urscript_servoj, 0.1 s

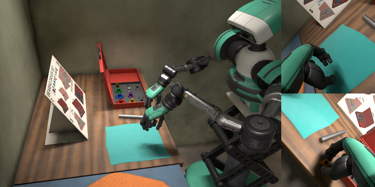R joints 31 45 -35 122 35 -74 28, 481 -143 25, -1 0 -100, 94 34 -1, 20, tips 15 29 125, 24 63 126, 6 64 125, -10 40 66, -21 40 59. L joints 85 47 -82 112 49 -72 61, 539 105 95, 0 0 -100, -99 14 0, 31, tips 14 -24 124, 24 -69 125, 6 -70 125, -10 -40 66, -21 -39 60. Torso joints 219. Base. Camera 758 988 810, -15 -84 -51, -99 16 3
servoj([0.5411, 0.7809, -0.6023, 2.1215, 0.6104, -1.2999, 0.4836]) # right
rq_move(203) # right
set_thumb([0.015, 0.029, 0.125]) # right
set_index([0.024, 0.063, 0.126]) # right
set_middle([0.006, 0.064, 0.125]) # right
set_ring([-0.010, 0.040, 0.066]) # right
set_little([-0.021, 0.040, 0.059]) # right
servoj([1.4884, 0.8266, -1.4380, 1.9577, 0.8525, -1.2486, 1.0640]) # left
rq_move(174) # left
set_thumb([0.014, -0.024, 0.124]) # left
set_index([0.024, -0.069, 0.125]) # left
set_middle([0.006, -0.070, 0.125]) # left
set_ring([-0.010, -0.040, 0.066]) # left
set_little([-0.021, -0.039, 0.060]) # left
set_torso([0.219])
set_base([0.000, 0.000, 0.0000])

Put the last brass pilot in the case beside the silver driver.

servoj([0.5326, 0.7813, -0.6054, 2.1162, 0.6022, -1.2877, 0.4828]) # right
rq_move(255) # right
set_thumb([0.015, 0.034, 0.125]) # right
set_index([0.024, 0.057, 0.126]) # right
set_middle([0.006, 0.059, 0.125]) # right
set_ring([-0.010, 0.040, 0.065]) # right
set_thumb([0.014, -0.025, 0.124]) # left
set_middle([0.006, -0.069, 0.125]) # left
set_ring([-0.010, -0.041, 0.066]) # left
set_base([0.000, 0.000, 0.0001])
